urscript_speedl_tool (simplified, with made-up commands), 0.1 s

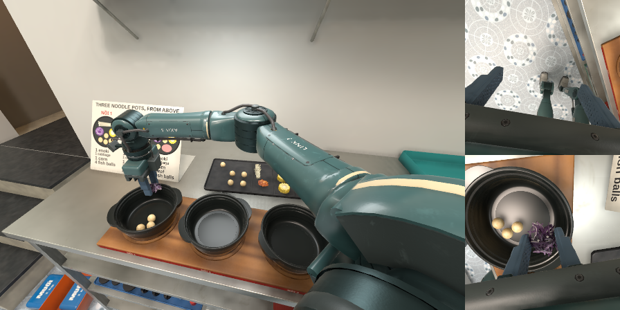R -250 404 410, -1 100 2, 7 -1 100, 35. L -499 283 128, 0 100 0, 79 0 62, 110. Base. Head -38 35. Camera 524, 0 57 82, 100 0 0

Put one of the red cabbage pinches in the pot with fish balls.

right: speedl(in_tool([0.129, -0.116, -0.015, 0.01, 0.03, 0.36]), a=5)
right: rq_move(184)
left: speedl(in_tool([0.000, 0.000, 0.000, 0.00, 0.00, 0.00]), a=5)
left: rq_move(0)
set_base([0.000, 0.000, 0.00])
set_head([0.00, 0.00])
